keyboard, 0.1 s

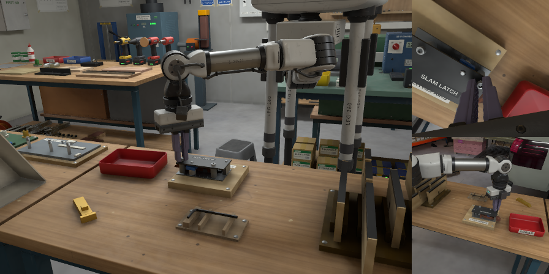R -74 338 821, 0 100 0, -92 0 -39, 8. Base. Camera 404, -1 33 94, 100 4 0

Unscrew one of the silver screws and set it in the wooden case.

> r1 q13 x3
